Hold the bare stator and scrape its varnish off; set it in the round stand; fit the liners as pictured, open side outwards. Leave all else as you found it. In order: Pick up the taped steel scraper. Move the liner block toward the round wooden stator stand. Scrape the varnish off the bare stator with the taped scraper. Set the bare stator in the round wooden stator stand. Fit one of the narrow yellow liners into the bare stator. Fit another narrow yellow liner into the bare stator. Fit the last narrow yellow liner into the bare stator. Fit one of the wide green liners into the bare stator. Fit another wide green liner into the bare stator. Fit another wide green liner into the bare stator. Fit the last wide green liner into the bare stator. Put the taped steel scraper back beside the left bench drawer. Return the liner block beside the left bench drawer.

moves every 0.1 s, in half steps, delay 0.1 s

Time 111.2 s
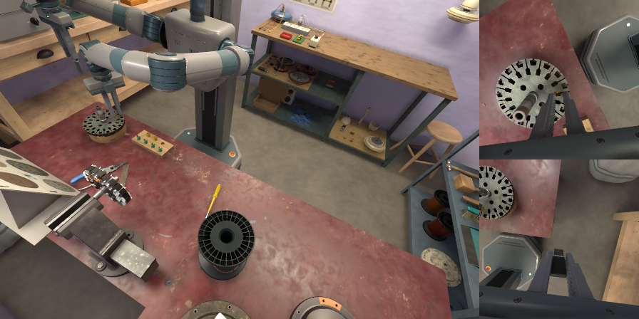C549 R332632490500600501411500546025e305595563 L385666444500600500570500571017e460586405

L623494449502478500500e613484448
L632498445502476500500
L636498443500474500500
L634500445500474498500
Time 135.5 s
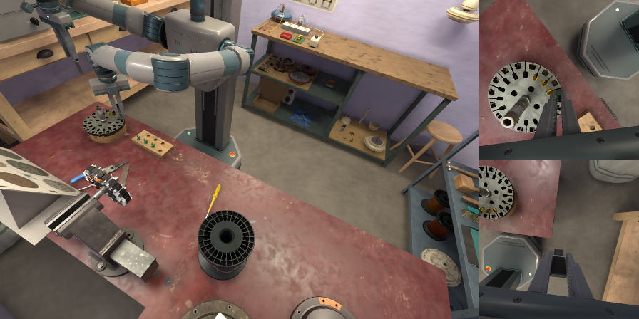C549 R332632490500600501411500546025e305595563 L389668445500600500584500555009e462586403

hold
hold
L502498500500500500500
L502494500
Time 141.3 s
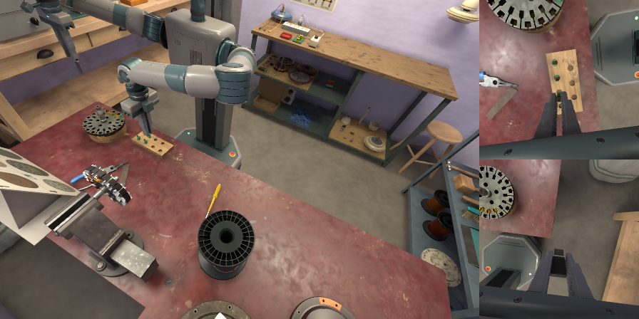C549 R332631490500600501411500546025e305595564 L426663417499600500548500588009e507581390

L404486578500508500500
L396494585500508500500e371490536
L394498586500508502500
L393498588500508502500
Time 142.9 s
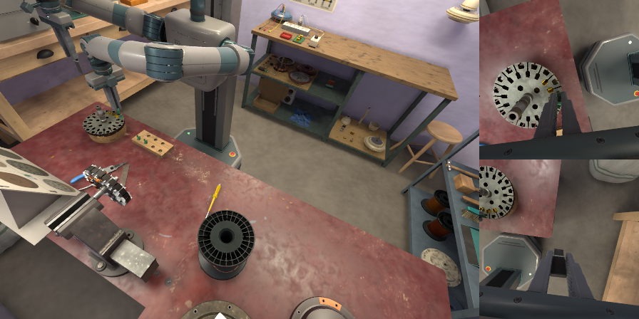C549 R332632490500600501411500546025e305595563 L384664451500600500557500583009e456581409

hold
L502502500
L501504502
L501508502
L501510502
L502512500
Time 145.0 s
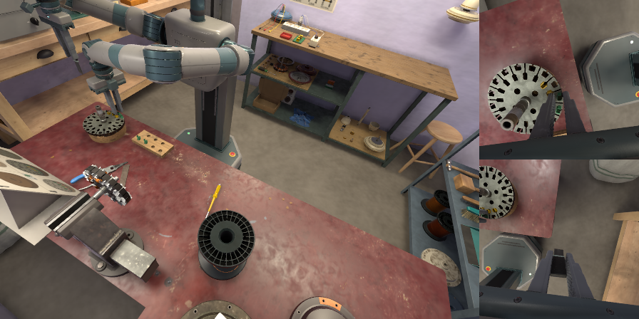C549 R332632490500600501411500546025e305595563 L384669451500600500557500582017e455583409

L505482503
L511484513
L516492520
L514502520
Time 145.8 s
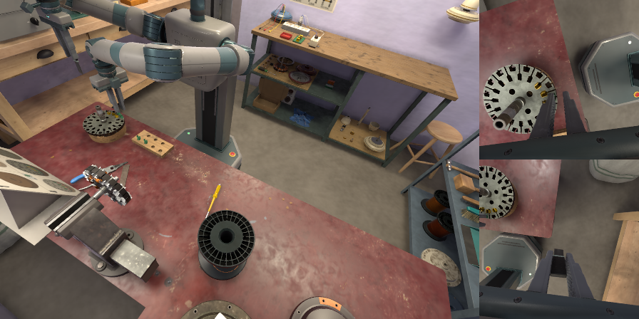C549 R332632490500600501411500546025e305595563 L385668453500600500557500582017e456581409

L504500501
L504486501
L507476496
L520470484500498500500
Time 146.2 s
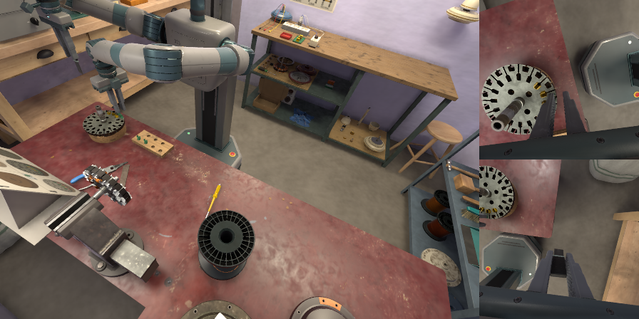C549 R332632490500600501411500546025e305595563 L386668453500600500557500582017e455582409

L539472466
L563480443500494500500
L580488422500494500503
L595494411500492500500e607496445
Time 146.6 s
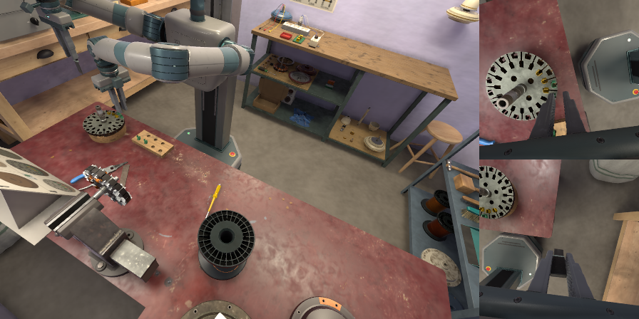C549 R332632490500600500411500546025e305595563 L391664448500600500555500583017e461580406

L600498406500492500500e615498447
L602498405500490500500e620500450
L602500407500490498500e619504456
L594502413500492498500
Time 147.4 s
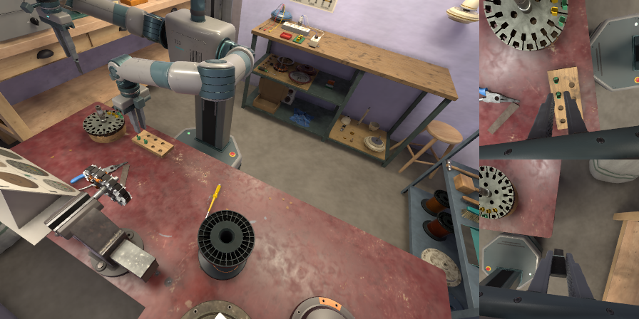C549 R332631490500600501411500546025e305595564 L418666421500600500548500588020e495580392

L512532491
L507522497
hold
hold
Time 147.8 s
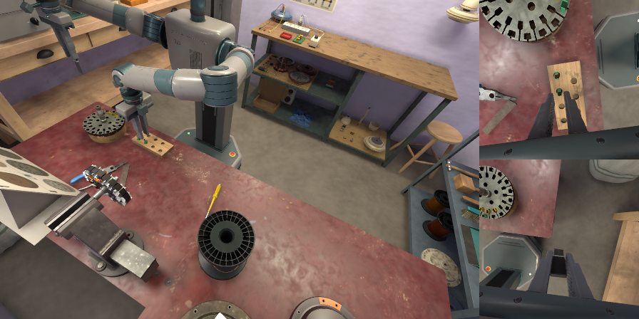C549 R332632490500600501411500546025e305595564 L420671419500600500548500588020e498584390

hold
L502498500
hold
L502500500
L502506500
L502514500
L502524500
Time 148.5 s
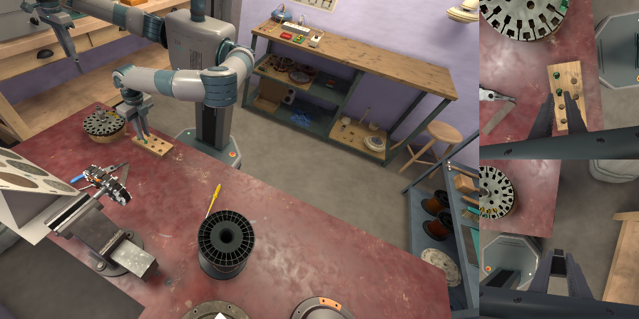C549 R332632490500600501411500546025e305595564 L420672419500600500548500588020e498584390

L502528500
L502528500
L504524501
hold
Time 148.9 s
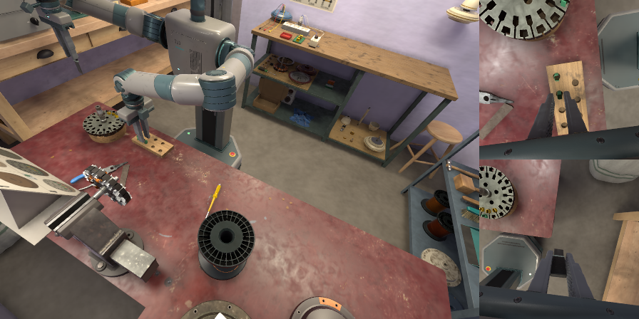C549 R332632490500600501411500546025e305595564 L420676419500600500548500588020e497587390

hold
hold
hold
L502498500500500502488
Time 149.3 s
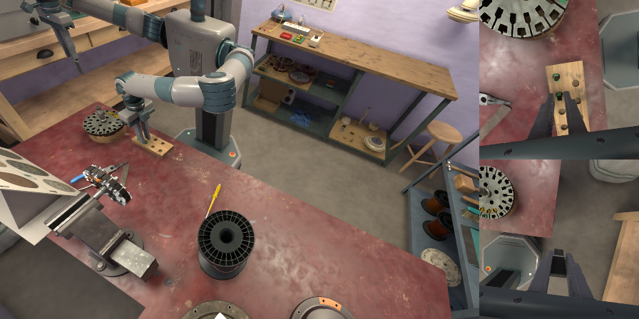C549 R332632490500600501411500546025e305595564 L421678419500600500548500588020e497588389

hold
hold
hold
L501494502
L501482502
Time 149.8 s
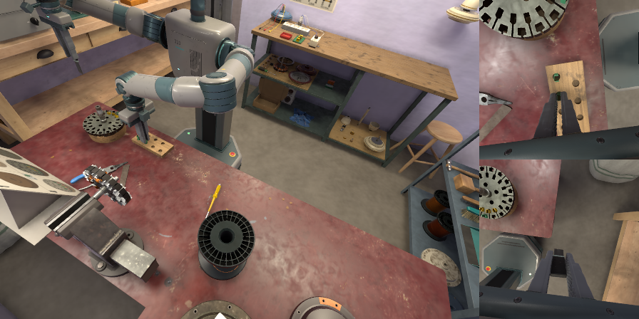C549 R332632490500600501411500546025e305595564 L420678419500600500548500588009e497588389

L501464502e499476506
L501440502e504460509
L497422505500498500500
L481416518500496500500
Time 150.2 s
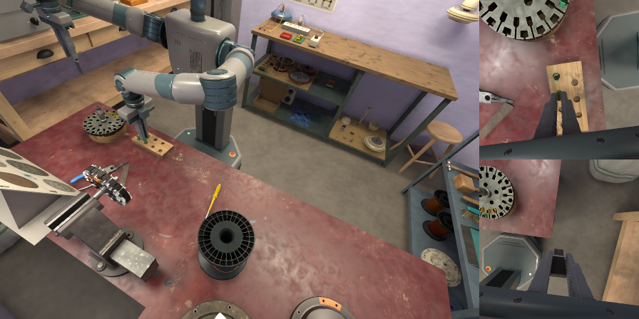C549 R332631490500600501411500546025e305595564 L420673419500600500548500588009e498585390

L459424534500492498500
L430448555500486500500
L407470575500482500500
L393488588500480500500e370484548
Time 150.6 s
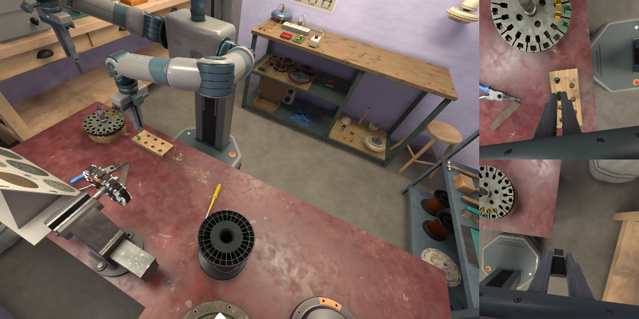C549 R332631490500600501411500546025e305595564 L415662423500600500544500590009e493578393

L386494593500478500500e364488557
L386496594500478500500e366492563
L388498593500478502500e372498567
L393498588500480502500e384502567
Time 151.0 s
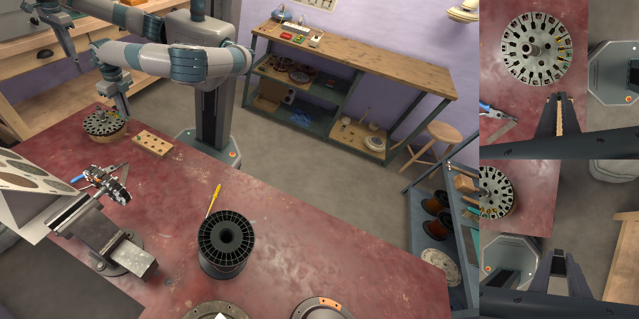C549 R332632490500600501411500546025e305595563 L397660437501600500534500594009e472575401

L406500579500482502500
L426506561500484502500
L449512544
L471520526
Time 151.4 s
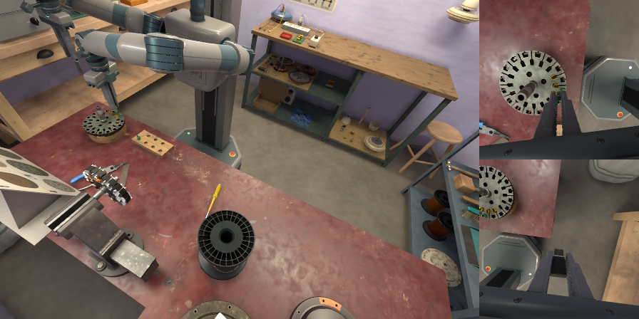C549 R332632490500600501411500546025e305595563 L382660450501600500524500597009e455576412

L486524515
L494518507501498502500
hold
L502502500
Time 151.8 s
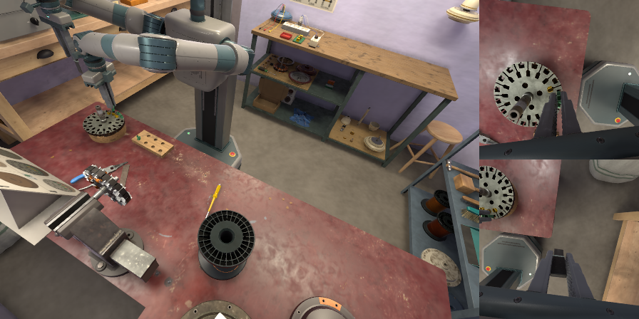C549 R332632490500600501411500546025e305595563 L378664453500600500521500598009e451578414

hold
hold
hold
hold
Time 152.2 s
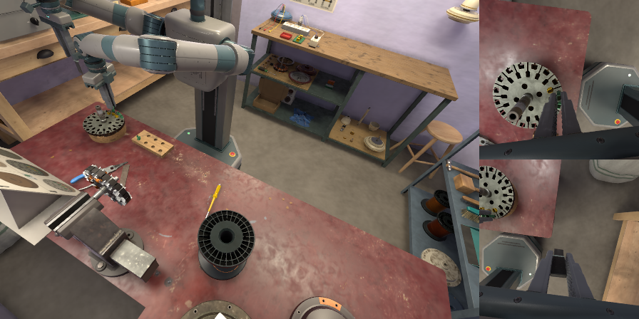C549 R332632490500600501411500546025e305595563 L377664453500600500521500598009e451578414

L504500501
L504504501
L504508501
L504510501
L503512503
L501514502
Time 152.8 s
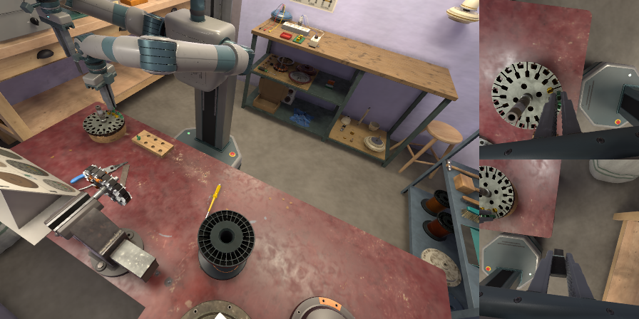C549 R332632490500600501411500546025e305595563 L378665453500600500521500598009e451579413

L501514502
L502512500
L502508500
hold
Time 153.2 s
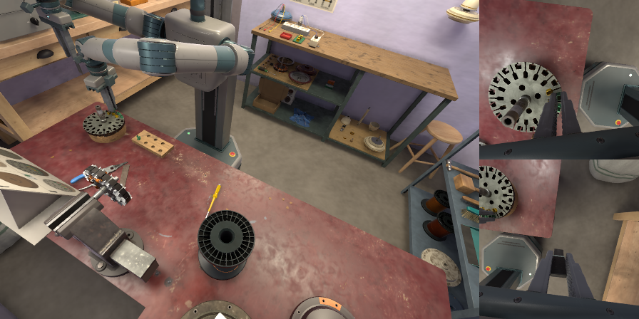C549 R332632490500600501411500546025e305595563 L378668453500600500521500598009e450580413

hold
hold
L502498500498500500508
hold
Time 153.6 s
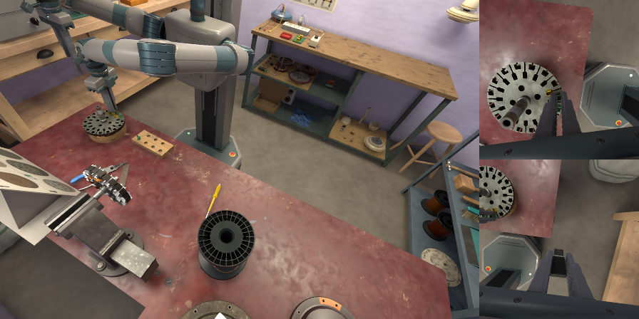C549 R332632490500600501411500546025e305595563 L378669453500600500521500598009e450581413

hold
L504492501
L504484501
L506482510
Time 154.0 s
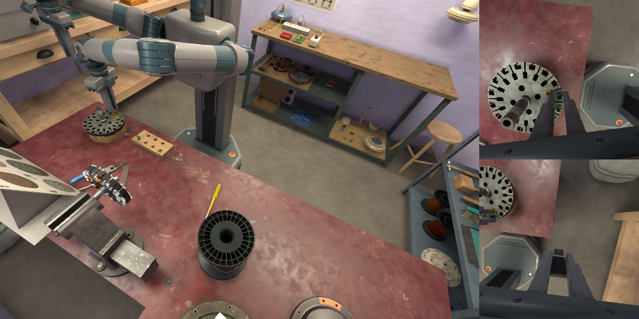C549 R332632490500600501411500546025e305595563 L378668453500600500521500598017e450580414

L508488520
L507498524
L504506517
L502510509
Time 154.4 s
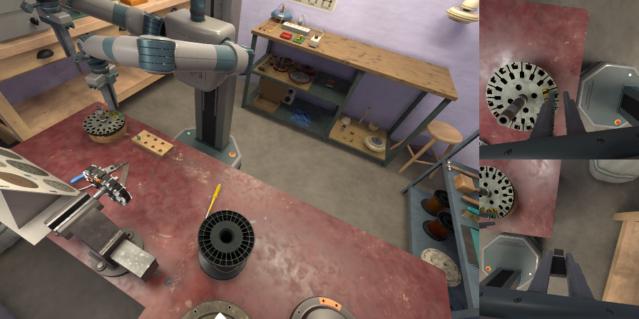C549 R332632490500600501411500546025e305595563 L378667456500600499521500598017e450579414

L503512503
L503510503
hold
L504494501
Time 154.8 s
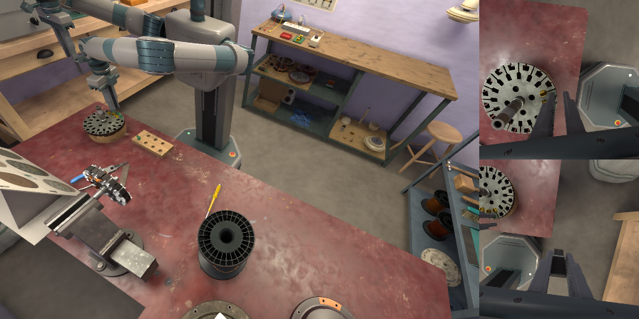C549 R332632490500600501411500546025e305595563 L378669456500600500521500598017e449580414

L504482499
L512472491502502500500
L525468479502506500500
L547476458500512500500
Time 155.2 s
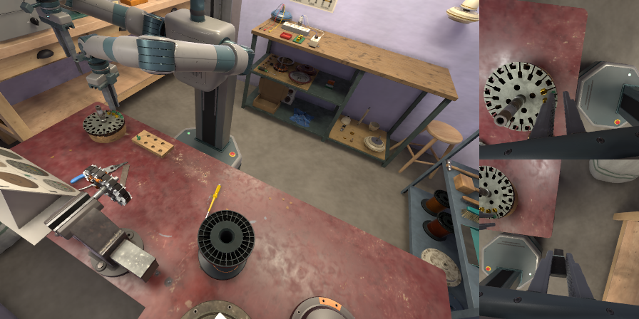C549 R332632490500600501411500546025e305595563 L379666456500600500521500598017e450579414

L568484436500516500503
L585492419500520500500e590496441
L595496409500522500500
L600498406500524500500
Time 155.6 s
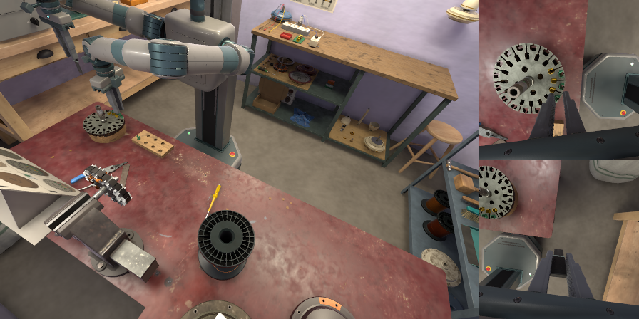C549 R332632490500600500411500546025e305595563 L389664446500600500529500596017e460578407

L602498407500524500500
L596502414500522500500
L586506423500522498500
L567516440499516498500
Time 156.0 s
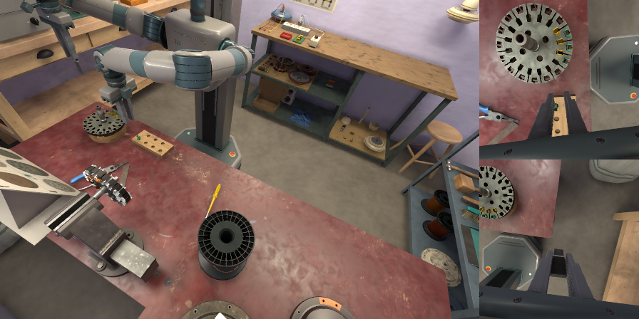C549 R332631490500600500411500546025e305595564 L404664431499600500542500591020e478578398

L547524458499512498500
L528532476
L515534487e508518492
L507526496e501512496
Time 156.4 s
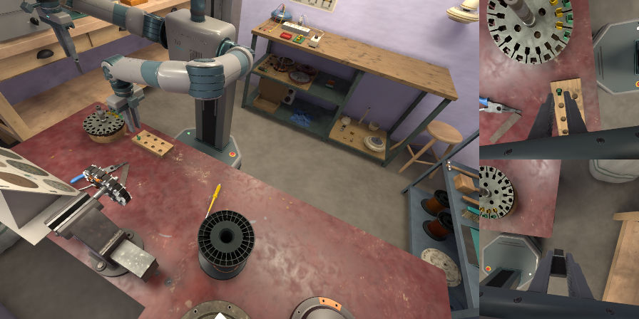C549 R332632490500600501411500546025e305595564 L411668425500600500547500588020e488582393

L504516499
hold
hold
hold
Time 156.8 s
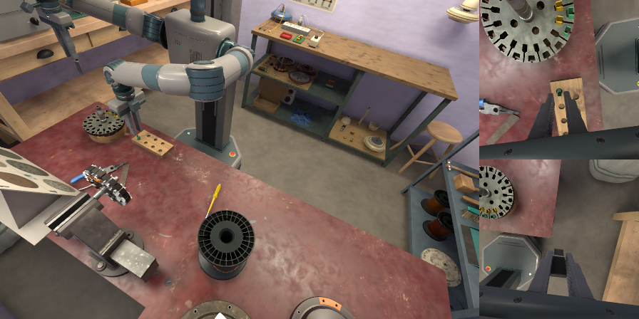C549 R332632490500600501411500546025e305595564 L412671424500600500547500588020e488583393

L502506500
L502512500
L502522500
L502528500
L501528502
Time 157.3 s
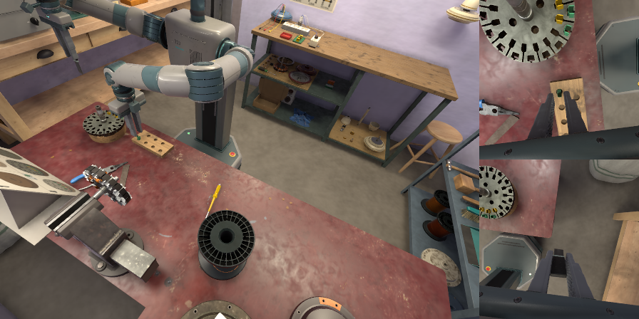C549 R332632490500600501411500546025e305595564 L412673424500600500547500588020e488584393

L502524500
L502516500
hold
hold
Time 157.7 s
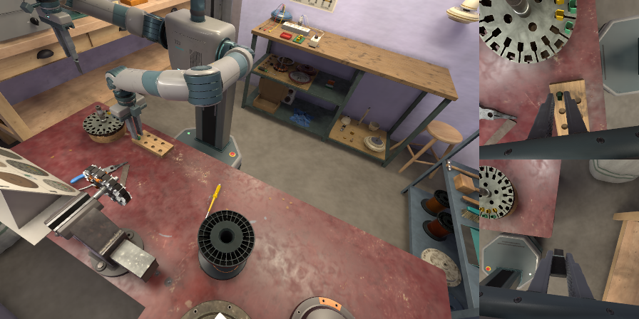C549 R332632490500600501411500546025e305595564 L411677424500600500547500588020e487587392

hold
hold
L504498501500500500488
hold
hold
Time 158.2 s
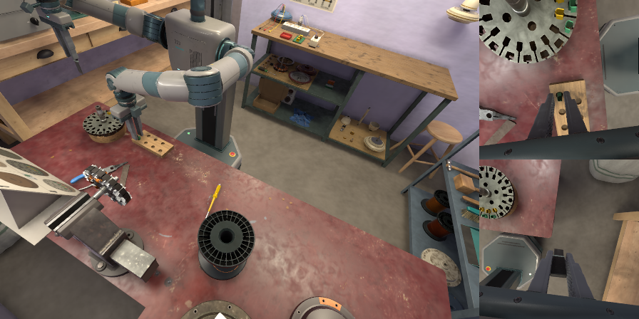C549 R332632490500600501411500546025e305595564 L411678424500600500547500588014e487587392

hold
L502492500
L501478502
L500456502
L500432502
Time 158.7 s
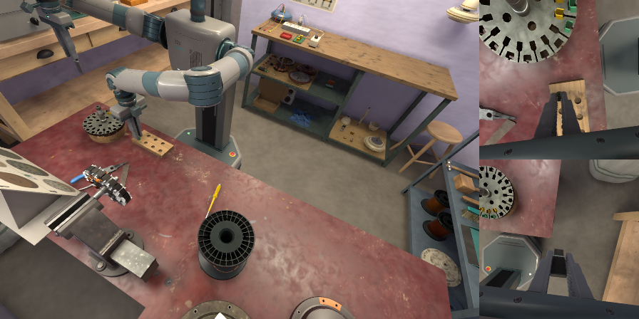C549 R332632490500600501411500546025e305595564 L412677424500600500547500588009e487587392

L492418508500496502500
L477414519500488500500e483448521
L453432536500476500500e452454530
L426454555500464500500e416462542
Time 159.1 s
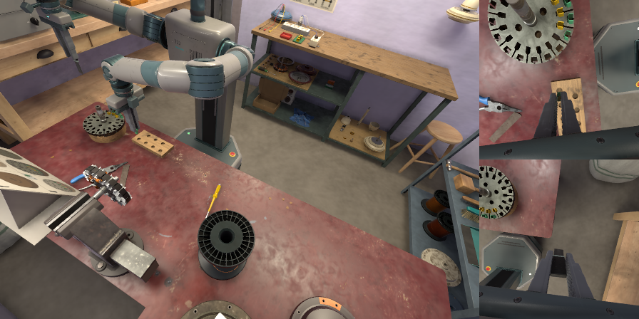C549 R332631490500600501411500546025e305595564 L410666425500600500546500589009e487580394

L406478570500454500500e394476549
L395490578500450500500e384486557
L391496579500448502500e381494563
L391498581500448502500e383496569
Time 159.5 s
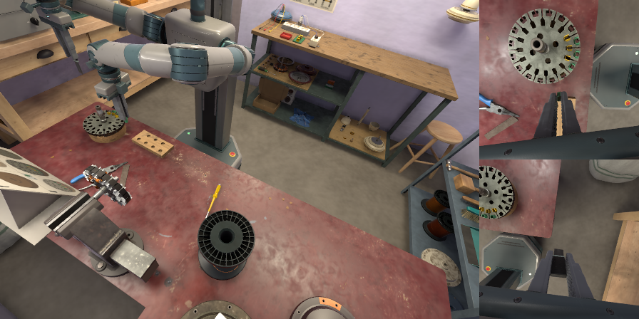C549 R332632490500600501411500546025e305595564 L397660434501600500525500597009e473575401

L394498578500448502500e391498571
L400498575500452502500e399500573
L416500562500458502500
L435506549500468502500
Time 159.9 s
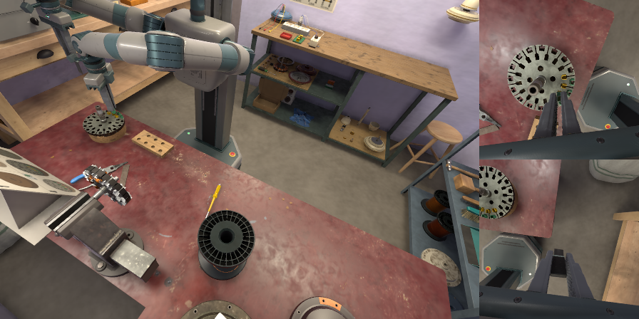C549 R332632490500600501411500546025e305595563 L380660446501600500497500600009e455574412

L457514533500478502500
L477524519
L492524508500494502500
L499516504
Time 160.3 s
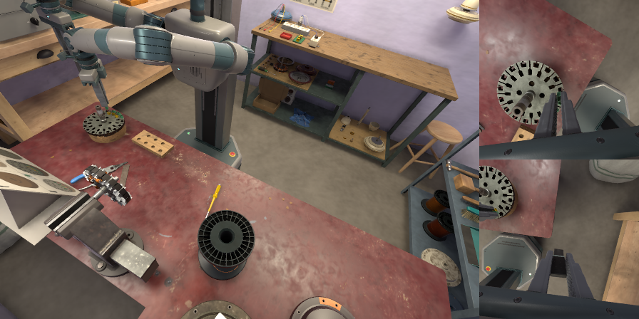C549 R332632490500600501411500546025e305595563 L371662453501600500483500598009e447575419

hold
L501500502
hold
hold
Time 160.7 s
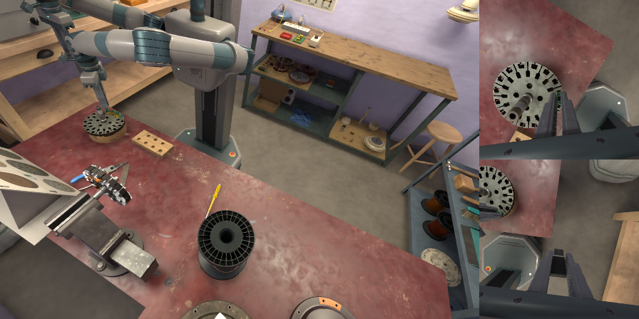C549 R332632490500600501411500546025e305595563 L371664453500600500482500598009e446576419

hold
L502500500
L501502502
L501508502
L501510502
L502514500
L502514500
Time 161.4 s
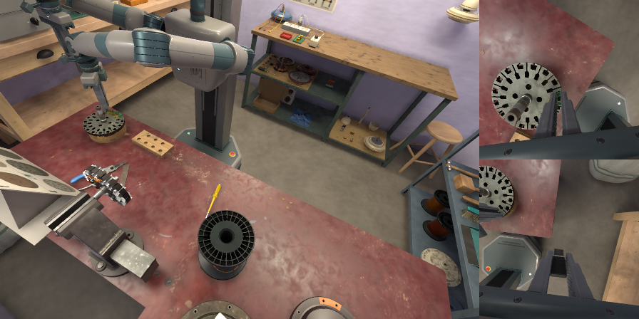C549 R332632490500600501411500546025e305595563 L370666454500600500482500598009e445577419

L502514500
L502512500
hold
L504502501
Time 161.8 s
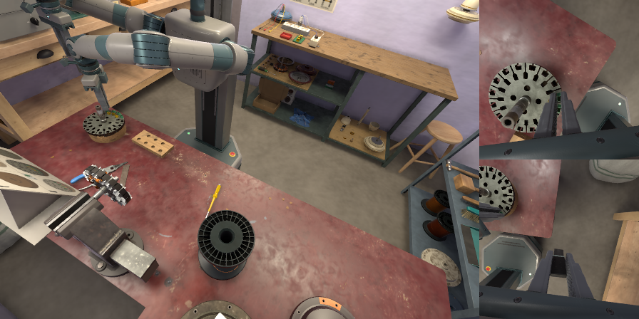C549 R332632490500600501411500546025e305595563 L370668453500600500482500598009e445578419

hold
hold
hold
L502498500500500500508
hold
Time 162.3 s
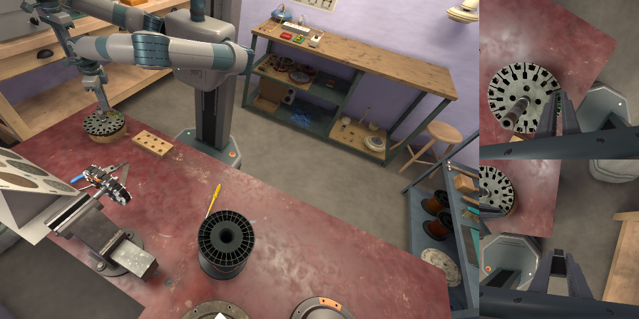C549 R332632490500600501411500546025e305595563 L370669453500600500482500598009e445579419

L502496500
L502490500
L501484502
L501484513
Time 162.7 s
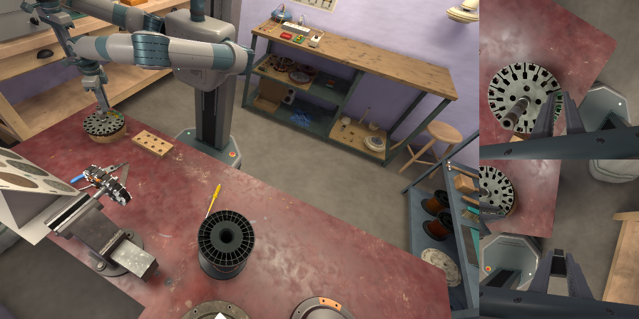C549 R332632490500600501411500546025e305595563 L370668453500600500482500598017e445579419

L499490522
L499500522
L500508516
L500512508
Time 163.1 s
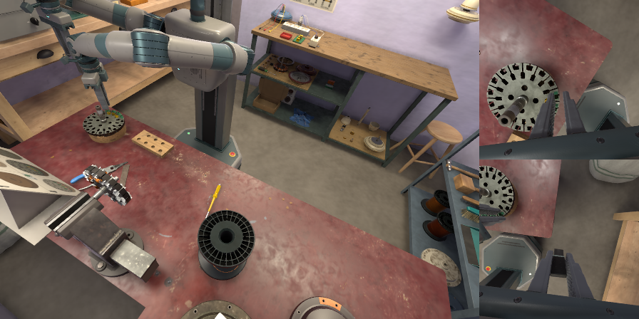C549 R332632490500600501411500546025e305595563 L370667456500600500482500598017e444578420

L503514503
hold
L502502500
L504490501
